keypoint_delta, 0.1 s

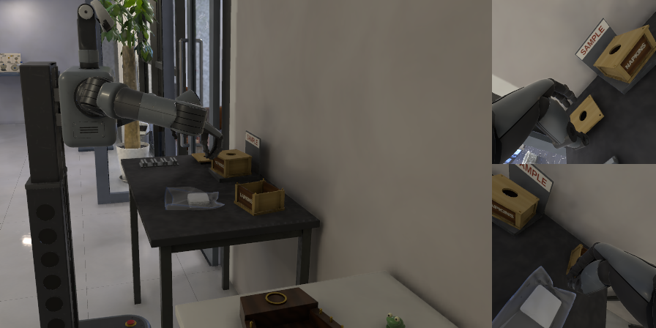R -130 451 1764, -12 99 -3, 95 13 28, 0, tips 16 42 123, 24 53 125, 6 51 124, -13 51 121. L -287 476 2252, 19 95 26, -93 26 -25, 66, tips 16 -5 123, 27 -88 125, 6 -88 124, -16 -88 121. Base. Camera 1460, 1 26 96, 100 -2 0

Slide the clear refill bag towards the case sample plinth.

R506552503503500504503500502t500503499i500498499m500500499r500500500 L500500500496501499504499501t500500500i500500500m500500500r500500500 B500500500
